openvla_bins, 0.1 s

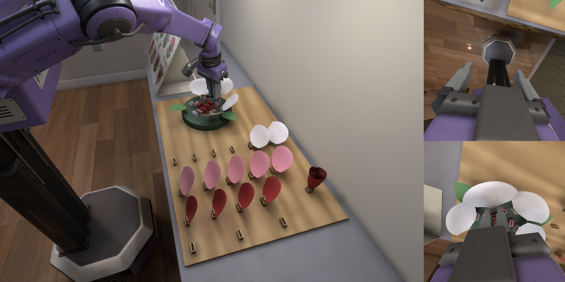R 10 -168 838, 11 63 77, 71 49 -50, 13. L -356 -316 744, 1 71 71, 30 67 -68, 94. Base. Camera 557, -1 -71 -71

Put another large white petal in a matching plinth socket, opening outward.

128 130 131 121 123 133 26 128 128 128 128 128 128 255 128 128 128
